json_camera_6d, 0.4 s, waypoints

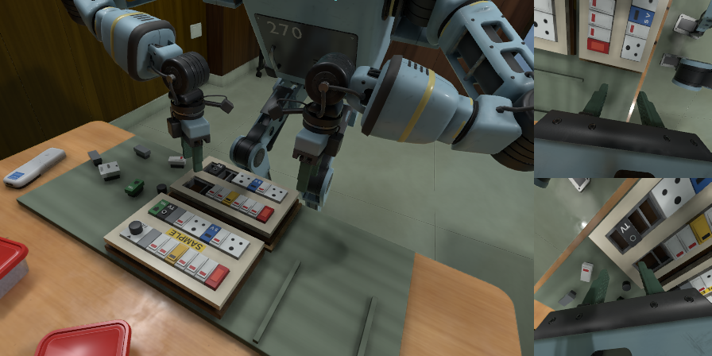R -179 -44 713, -9 78 62, 55 56 -62, 52. L 85 -1 615, -9 77 63, 47 -52 71, 52. Base. Camera 519, 9 -78 -62
{"right": {"position": [-0.179, -0.044, 0.713], "rotation": [0.828, -0.284, 0.484, 0.553, 0.556, -0.620], "gripper": 0.052}, "left": {"position": [0.085, -0.001, 0.615], "rotation": [-0.879, -0.358, 0.316, 0.469, -0.521, 0.713], "gripper": 0.052}, "base": [0.000, 0.000, 0.000]}

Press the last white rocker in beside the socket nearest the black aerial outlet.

{"right": {"position": [-0.231, -0.066, 0.769], "rotation": [0.216, -0.593, 0.776, 0.972, 0.210, -0.109], "gripper": 0.052}, "left": {"position": [0.084, 0.000, 0.615], "rotation": [-0.878, -0.362, 0.313, 0.469, -0.518, 0.715], "gripper": 0.052}, "base": [0.000, 0.000, 0.000]}
